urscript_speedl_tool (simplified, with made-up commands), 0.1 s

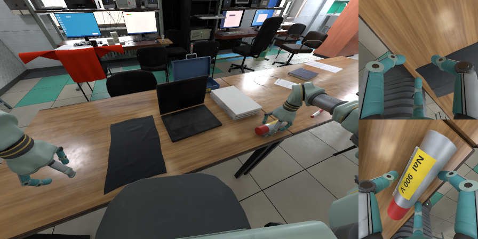R 532 520 448, 0 100 0, 36 0 -93, 89, tips 0 -53 147, 45 26 146, -45 26 146. L -403 415 161, 0 100 0, -30 0 95, 59, tips 0 38 146, 33 -19 146, -33 -19 146. Base. Head -6 45. Camera 1303, 0 71 71, 100 0 0

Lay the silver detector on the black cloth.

right: speedl(in_tool([0.000, 0.000, 0.000, 0.00, 0.00, 0.00]), a=5)
right: rq_move(137)
right: set_thumb([0.000, 0.044, 0.000])
right: set_index([-0.035, -0.020, 0.000])
right: set_middle([0.035, -0.020, 0.000])
left: speedl(in_tool([0.000, 0.000, 0.000, 0.00, 0.00, 0.00]), a=5)
left: rq_move(148)
left: set_thumb([0.000, 0.000, 0.000])
left: set_index([0.000, 0.000, 0.000])
left: set_middle([0.000, 0.000, 0.000])
set_base([0.000, 0.000, 0.00])
set_head([0.00, 0.00])
